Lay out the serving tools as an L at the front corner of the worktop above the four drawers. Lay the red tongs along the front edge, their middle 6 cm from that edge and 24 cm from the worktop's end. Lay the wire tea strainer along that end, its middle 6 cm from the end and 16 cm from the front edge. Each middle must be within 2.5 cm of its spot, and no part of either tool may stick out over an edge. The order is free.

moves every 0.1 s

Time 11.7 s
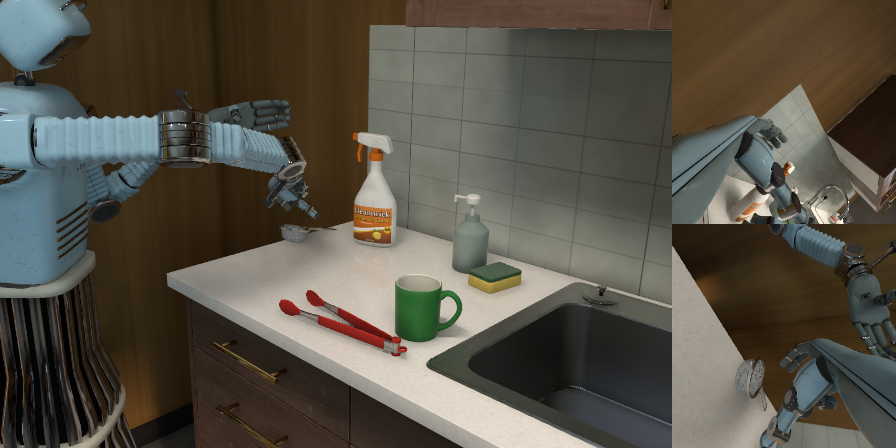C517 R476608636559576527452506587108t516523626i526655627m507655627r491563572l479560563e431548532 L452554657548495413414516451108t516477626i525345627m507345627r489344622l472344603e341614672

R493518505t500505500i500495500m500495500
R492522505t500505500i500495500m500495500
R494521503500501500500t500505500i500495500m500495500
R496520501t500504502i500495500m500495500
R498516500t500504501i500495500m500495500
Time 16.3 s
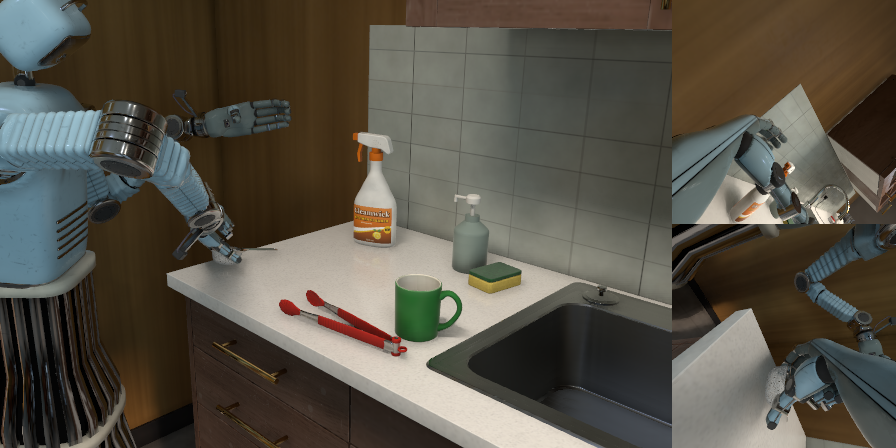C517 R438622594559576527452506587066t516545628i525628627m507628627r490564558l478563551e421541489 L452554657548496413414516451108t516477626i525345627m507345627r489344622l472344603e341614672

R499506500
hold
R500500500
hold
Rt500504500i500496500m500496500
Rt500501500i500499500m500499500
R500499500t500499500i500501500m500501500
Rt500497500i500503500m500503500
Rt500495500i500505500m500505500
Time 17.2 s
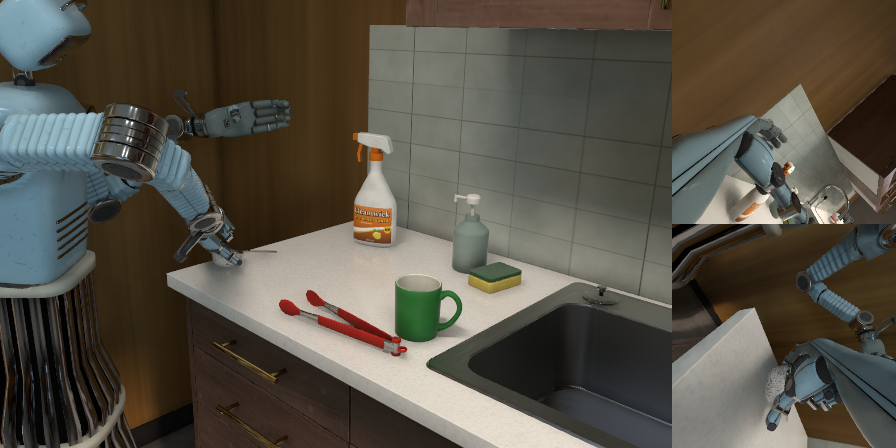C517 R438623594559576527452506587070t516543628i526630627m507630628r490564558l478563551e422542489 L452554657548495413414516451108t516477626i525345627m507345627r489344622l472344603e341614672

Rt500492499i500511500m500511500r500499506l501499505
Rt500494499i500508500m500509500r500499505l501499504
R499498500i500507500m500507500r500499509l501498508
R499491500t500500499l500500504
R500482499i500501500r500501505l500501504
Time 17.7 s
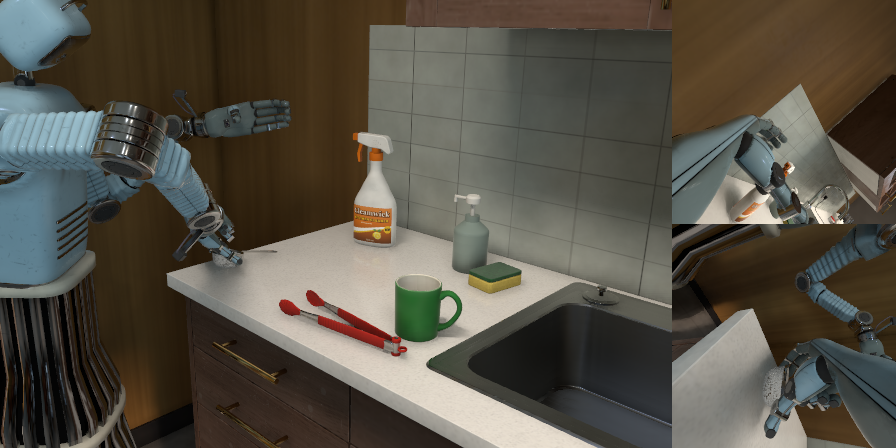C517 R438621594559576527452506587088t516536627i526641628m507641628r490563567l478561558e422541489 L452554657548495413414516451108t516477626i525345627m507345627r489344622l472344603e341614672

R504474495500502500500r500500503l501500502
R508472489500505500500t500499500r500500503l501500502
R516477478501509500500
R524484469502513501500r500500502l501500502
R528492465502516501500
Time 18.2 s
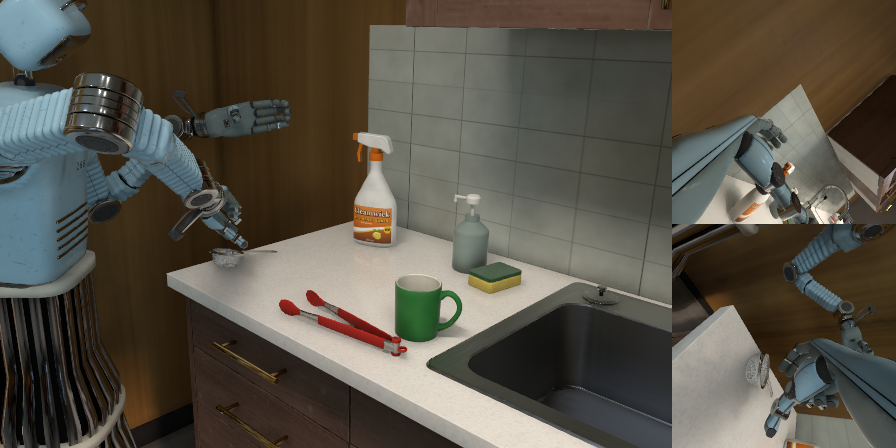C517 R444609585562576520463505593087t516537627i526641628m507641628r490563571l479561561e414531481 L452554657548495413414516451108t516477626i525345627m507345627r489344622l472344603e341614672

R529497465501518500500
R528499467501518500500
R527498470502518500500
R526498471502518500500e491489495
R525498472501518500500e493487498
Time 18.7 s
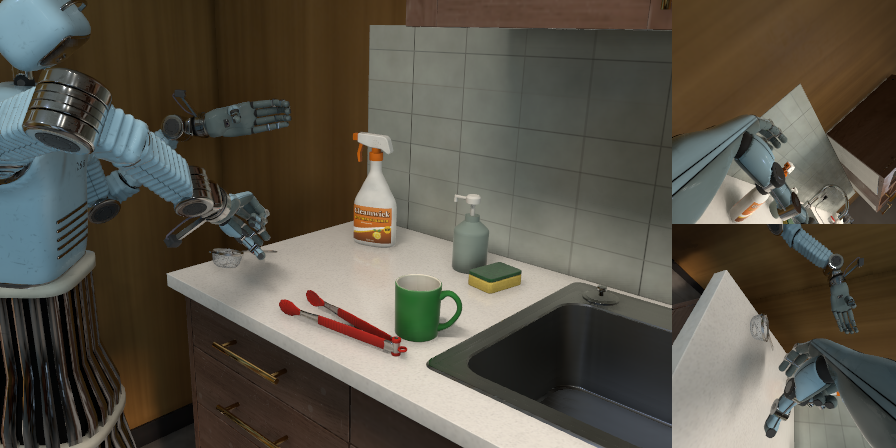C517 R460608566565576501496501600088t516537627i526641628m507641628r490563572l479561562e407528474 L452554657548495413414516451108t516477626i525345627m507345627r489344622l472344603e341614672

R525497474501518500500e495488500
R525497474501518500500
R526497473502518500500
R525498473502519501500
R525499473501519501500
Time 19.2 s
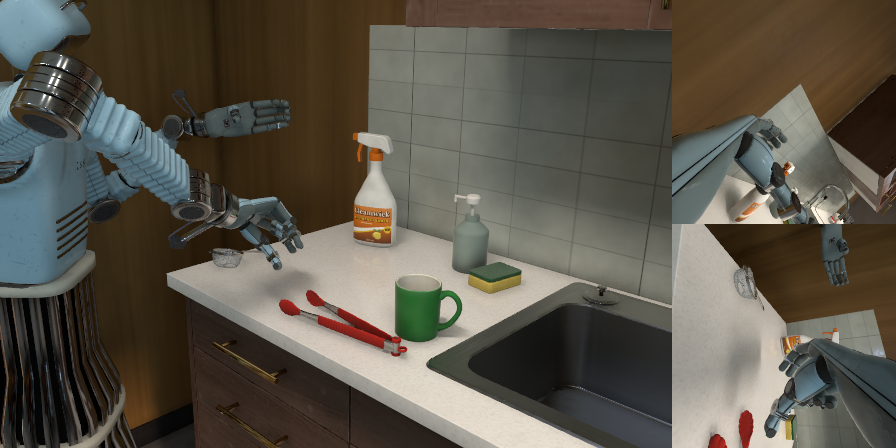C517 R473607551561577482530498595088t516537627i526641628m507641628r490563572l479561562e404524473 L452554657549495413414516451108t516477626i525345627m507345627r489344622l472344603e341613672

R526500472501518500500
R527501470501518500500
R527502467501518500500e503497505
R526502468501516500500
R524503470501514500500e502506499
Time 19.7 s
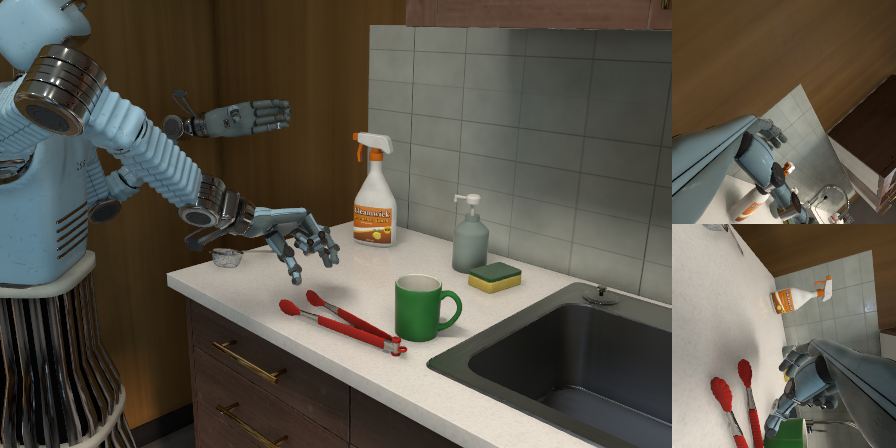C517 R487608533551579466560496580088t516537627i526641628m507641628r490563572l479561562e405522475 L452554657549495413414516451108t516477626i525345627m507345627r489344622l472344603e341614672

R522504473501512500500
R519504475501509500500
R516503479501507500500
R513502483500505500500
R507502491500503500500
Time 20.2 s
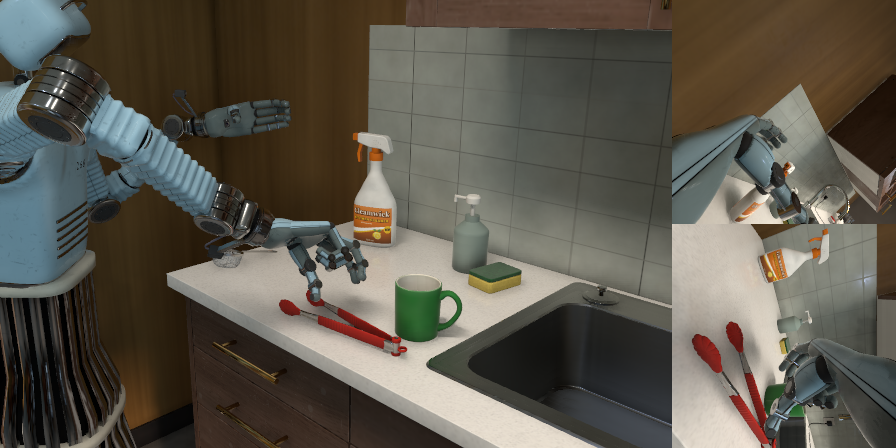C517 R497610520545580459572495569088t516537627i526641628m507641628r490563572l479561562e406526474 L452554657549496413414516451108t516477626i525345627m507345627r489344622l472344603e341613672

hold
R499499500
R499499500
hold
hold
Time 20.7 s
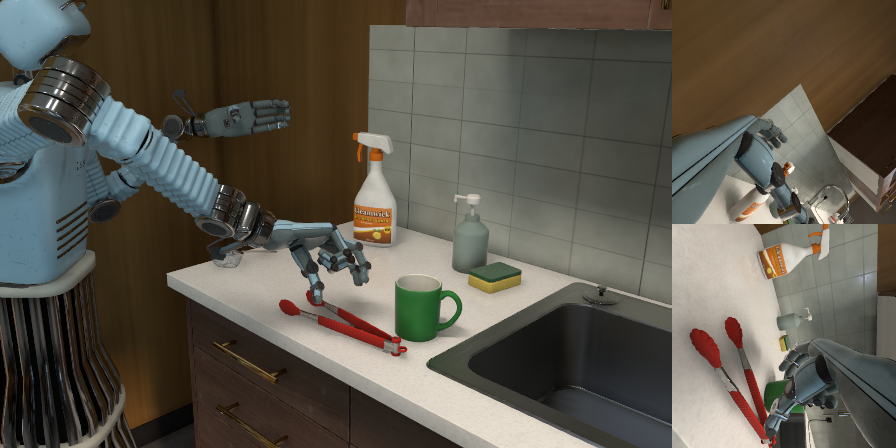C517 R497610519544580459573495568088t516537627i526641628m507641628r490563572l479561562e406526474 L452554657548495413414516451108t516477626i525345627m507345627r489344622l472344603e341613672

R500510501t500505501i500495500m500496500
R499520502
R500524501i500495500m500496500
R500522500t500503500i500495500m500496500
R499520500t500503500i500495500m500496500
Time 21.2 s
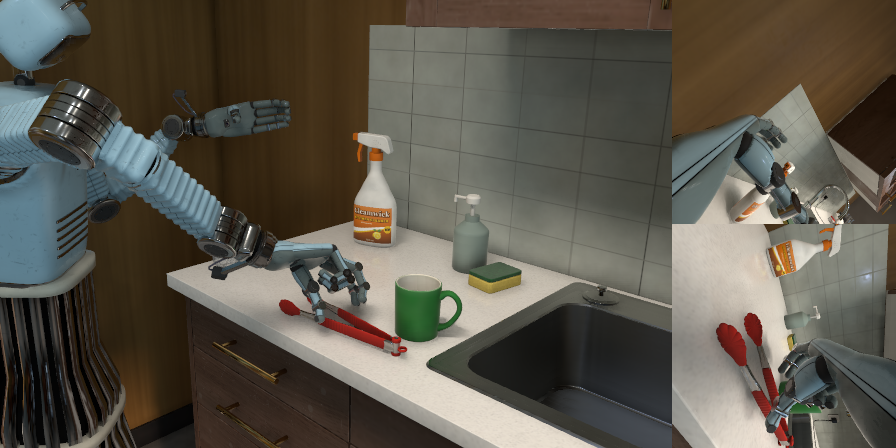C517 R497620520544580459573495568076t516542628i526633628m507636628r490563572l479561562e409533474 L452554657549496413414516451108t516477626i525345627m507345627r489344622l472344603e341613672

R499516500t500503500i500495500m500495500e504512501
R500513500t500504500i500495500m500495500e504509502
R500509500t500504500i500495500m500495500e503508501
R500505500t500504500i500495500m500495500e501504500
Rt500504500i500495500m500495500e501501501
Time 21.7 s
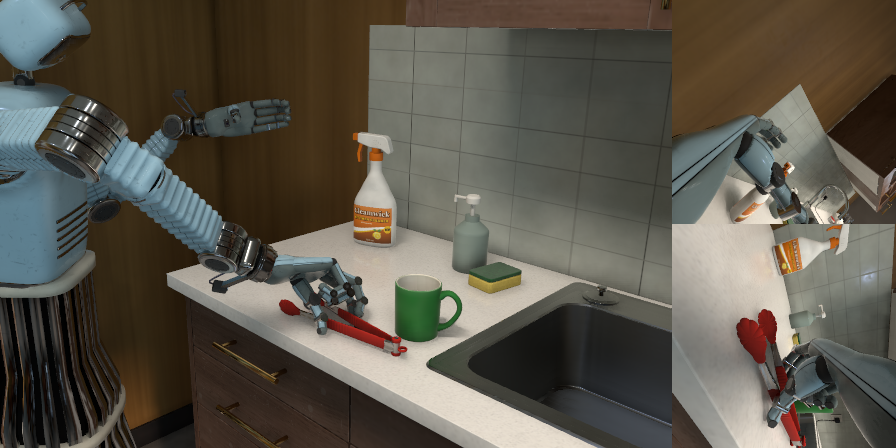C517 R497625519544580459573495568063t516548628i526626627m507628628r490563572l479561562e411538474 L452554657548496413414516451108t516477626i525345627m507345627r489344622l472344603e341613672

Rt500499500i500495500m500495500
Ri500495500m500495500
Ri500495500m500495500
Ri500495500m500495500
Ri500499500m500495500
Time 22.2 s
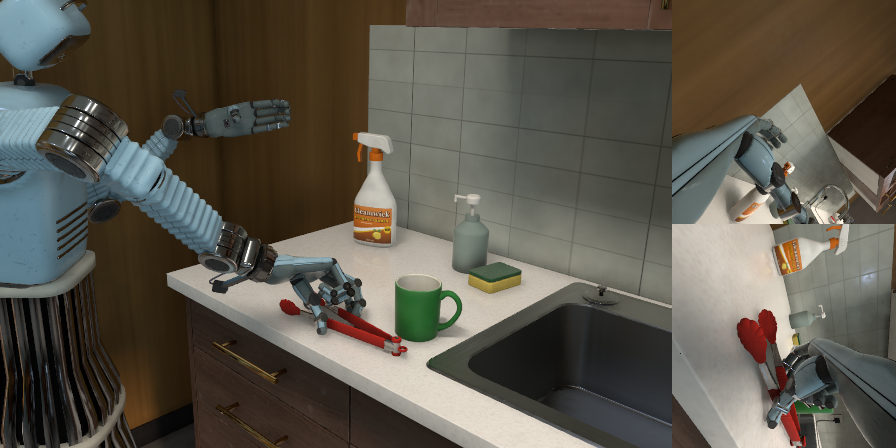C517 R497625520544580459573495568057t516546628i526620627m507620628r490563572l479561562e411538475 L452554657549495413414516451108t516477626i525345627m507345627r489344622l472344603e341614672

Ri500501500m500495500
Ri500501500m500495500
Rt500502500i500498500m500499499
Rt500507501i500495500m500497499r500500497l501500497
Rt500512500i499492499m500494498r500500496
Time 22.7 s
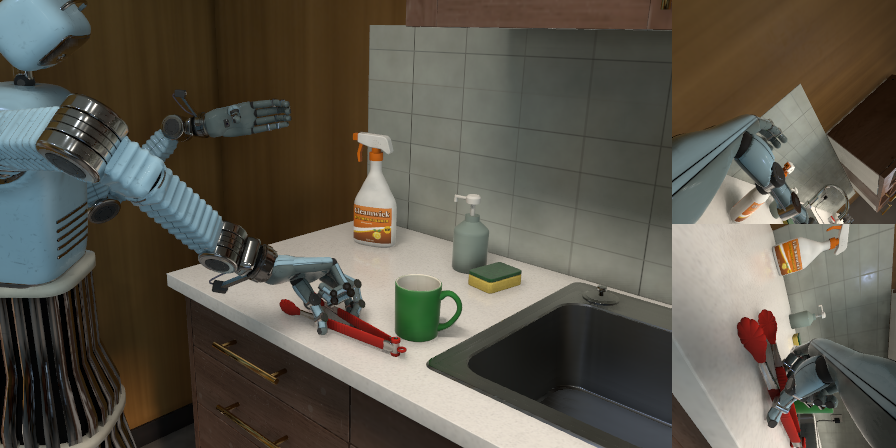C517 R497625520544580459573495568052t516549628i525618627m507617627r491563570l479561561e411538475 L452554657548495413414516451108t516477626i525345627m507345627r489344622l472344603e341614672

Rt500512500i499492499m500493498l501500496
Rt500511499i499491499m500491498r500500496l501500497
Rt500510500i500491500m499491499r500500496l501500497
Rt500509499i500491499m499491499r500500496l501500497
Rt500507499i500492500m500492500r499500496l500500497
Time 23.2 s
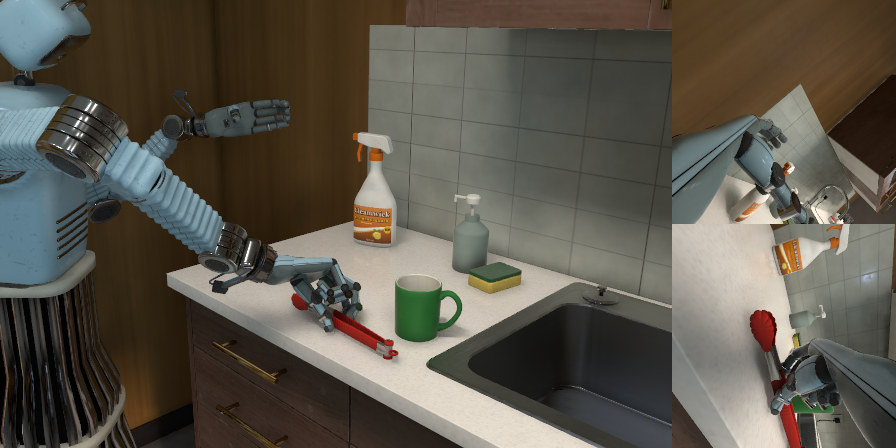C517 R497626520544580459573495568026t516564628i525606626m506606626r491562564l480561556e411538475 L452554657548495413414516451108t516477626i525345627m507345627r489344622l472344603e341614672

R499498500t500509498i500489500m500489500r499500496l500500497
R499492500r499500496l500500497
R500484500t500508498i500492499m500492499l500501497
R500477501t500508498i499494499m500494499r500501497
R499475501l500501498
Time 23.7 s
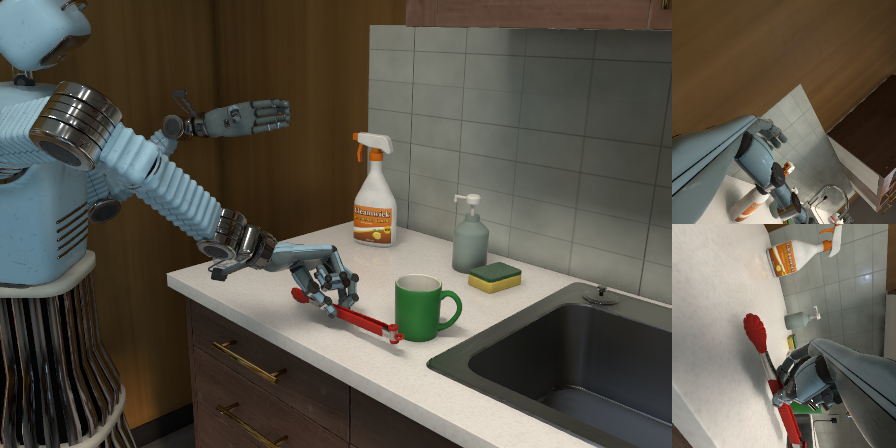C517 R497618520545579459573495568007t516572627i525596626m507596626r490562559l478562552e409534474 L452554657548495413414516451108t516477626i525345627m507345627r489344622l472344603e341614672

R499483500t500505498i499495499m500496500r500502498
R500494500t500506498m500495499
Rt500507498r499502499
Rt500508499i499491498m499490498
R498499501t500511496
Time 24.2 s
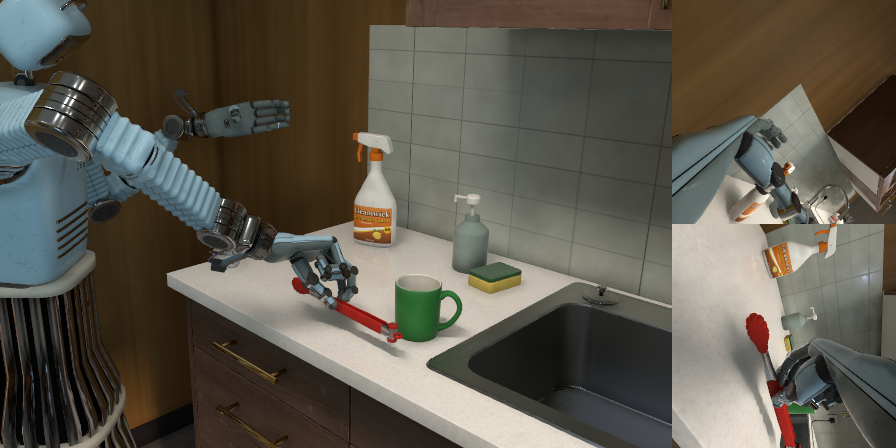C517 R497615520544580459573495568006t516571627i525594627m507594627r490564557l478563551e408531474 L452554657548495413414516451108t516477626i525345627m507345627r489344622l472344603e341614672

R490500509t501513494
R481501518t501515494m499491497e502495504
R472502525i498493498e504494507
R468503529e506497508
R464506531e508501509
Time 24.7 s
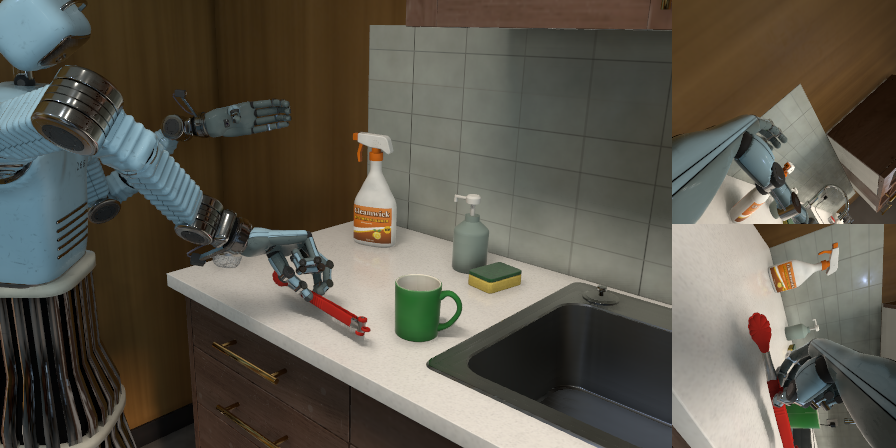C517 R485617531545579459573494568005t515573626i525594628m507594628r490565557l478563551e410529476 L452554657548495413414516451108t516477626i525345627m507345627r489344622l472344603e341614672

R462507532e511504512
R463504532e512504514
R466500531e513502516
R470497529e513501518
R473496526e513501520
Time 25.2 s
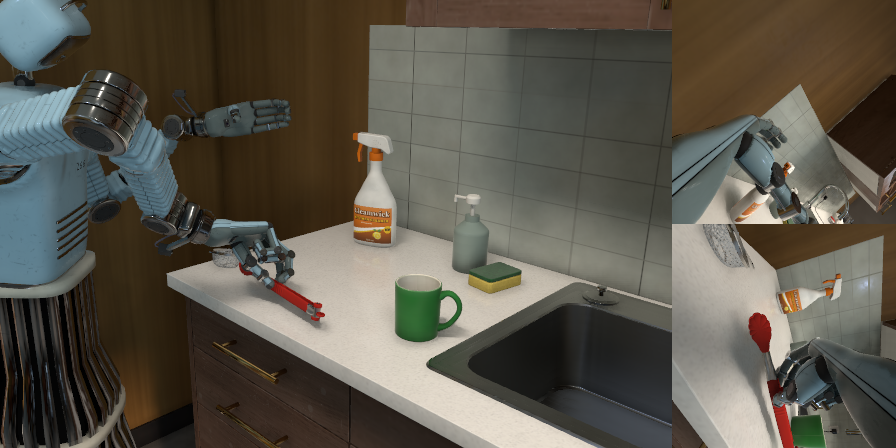C517 R466618548545579459573495568005t515573626i525594628m507594628r490565557l478563551e416531484 L452554657548495413414516451108t516477626i525345627m507345627r489344622l472344603e341614672

R477501522
R482506519
R488513512
R493516506t502512495i498491497m499490496
R497515502
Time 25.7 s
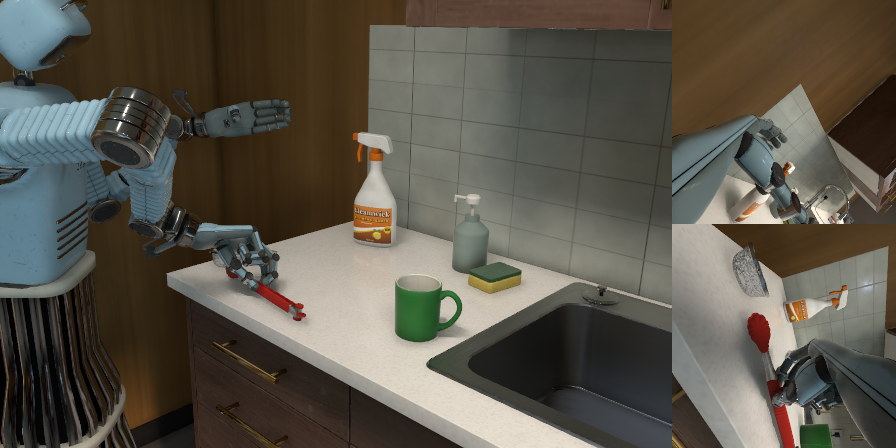C517 R459623555544579459573495568005t516573626i525594628m507594628r490565557l478563551e422537491 L452554657549496413414516451108t516477626i525345627m507345627r489344622l472344603e341614672

R499511501e504508506
R499507500e502503503
hold
hold
hold
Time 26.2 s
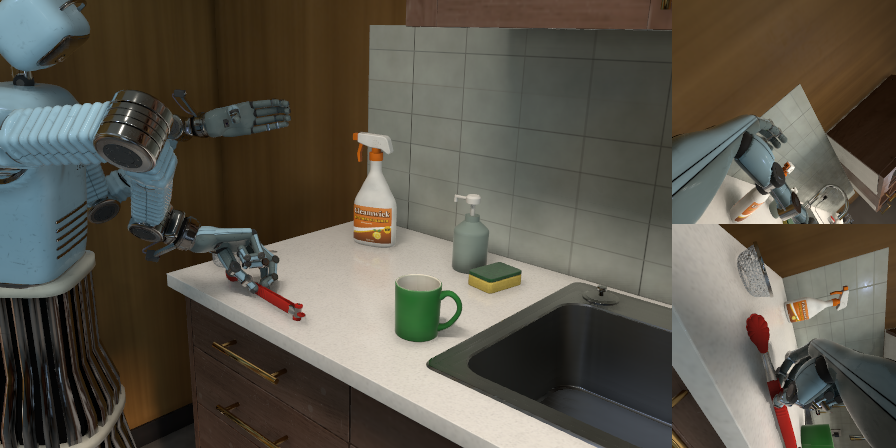C517 R459624556545579458573494568005t515572626i525593628m506593627r490565557l478563551e423539493 L452554657548495413414516452108t516477626i525345627m507345627r489344622l472344603e341614672

R500505499t502510497i499494498m500493498
R500503499t501503499i500498499m500497499
Rt500499500i500501500m500501500
R499503499t500497500i500503500m500503500
Rt500497501i500505500m500505500
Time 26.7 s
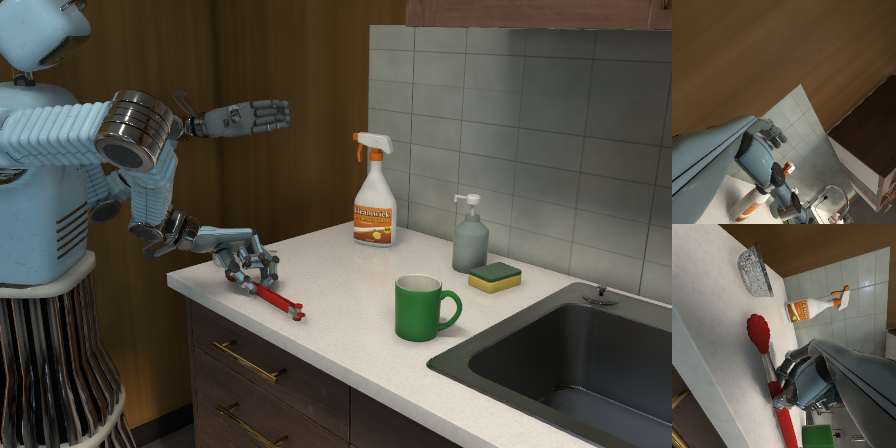C517 R459624556544579459573495568011t514568627i525596628m507596628r490565557l478563551e423538492 L452554657549495413414516451108t516477626i525345627m507345627r489344622l472344603e341614672

R500502499500500500500t501488501i501521500m500522500r500499506l501498504
Rt502481500i500529500m500533499r500499505l502497506
R501499500t504486498i499522500m499530498r500499509l501499505
R500492500t504495497i499513498m499514498
R500484500t501501500i500503499m500499500r500501505l500500502
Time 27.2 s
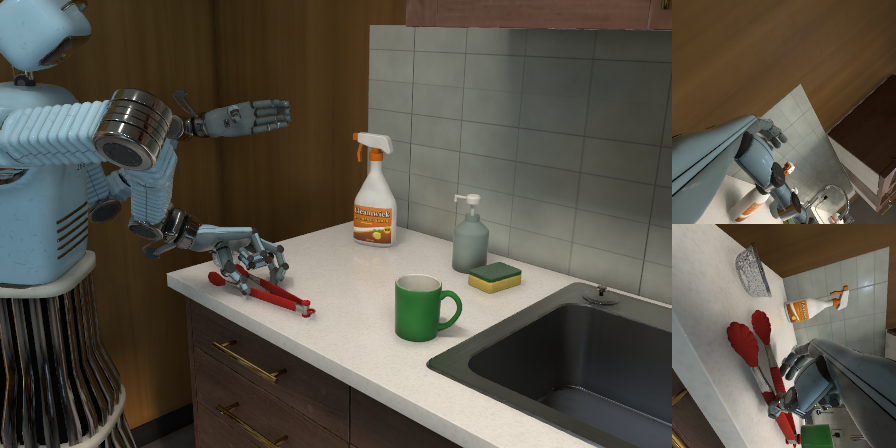C517 R459622555545579458573495568054t519557626i525626627m506630626r490563567l478561557e423538492 L452554657548495413414516451108t516477626i525345627m507345627r489344622l472344603e341614672

R500477500t498496501r500500503l501500502e494479496
R501471500t497495501m501496501r500500503l501500502e492473497
R505464500t498501501l501500502e488468495
R509460499t499500501i500499500m500499500r500500502l501500502e484465494
R513459499t499498499r500500502l501500502e481466492
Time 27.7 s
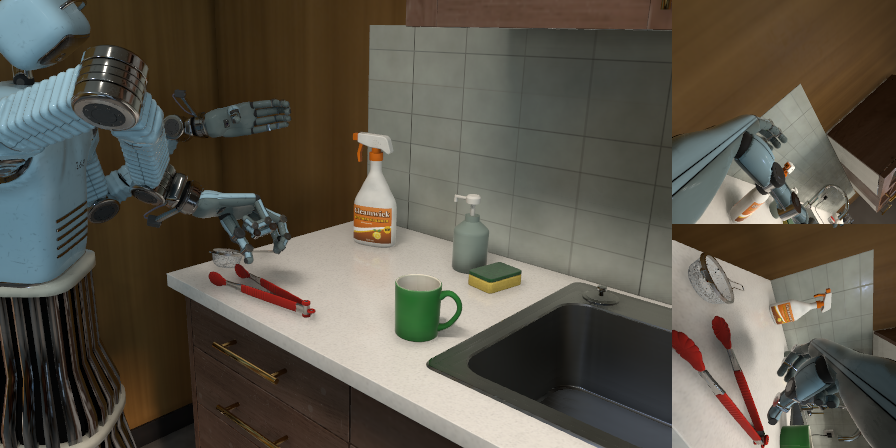C517 R462604555544579458573495568057t516551629i526625627m507625627r490563571l479561560e417523489 L452554657548495413414516451108t516477626i525345627m507345627r489344622l472344603e341613672

R517458500t500502498l501500502e479466492
R517461499l501500502e480471495
R515464499e482475496
R514468500
R512473500t500499500
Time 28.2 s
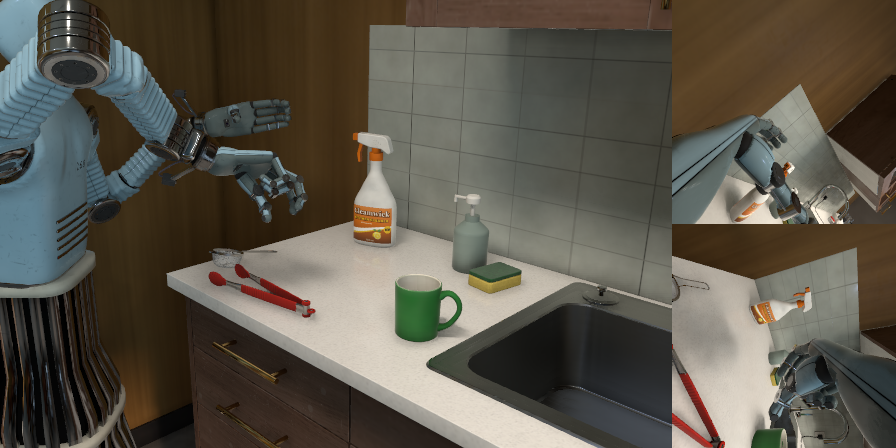C517 R470585555544579458573495568054t516555628i526625627m507625627r491563572l480560562e407508487 L452554657548495413414516451108t516477626i525345627m507345627r489344622l472344603e341614672

R507485500
R502495500
Rt500499500
hold
hold
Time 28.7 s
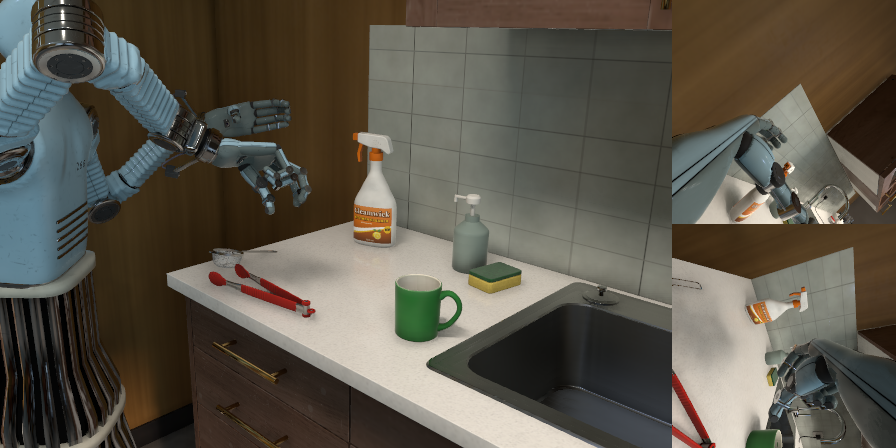C517 R472582555544579458573495568055t516554628i526625627m507625627r491563572l480560562e405506487 L452554657548495413414516451108t516477626i525345627m507345627r489344622l472344603e341614672

hold
hold
hold
hold
hold
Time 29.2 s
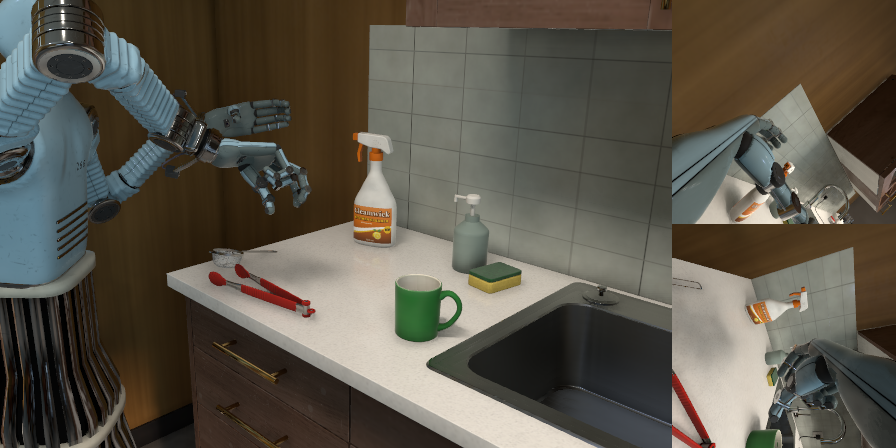C517 R472582555544579458573495568055t516553628i526625627m507625627r491563572l480560562e405506487 L452554657548495413414516451108t516477626i525345627m507345627r489344622l472344603e341614672

done
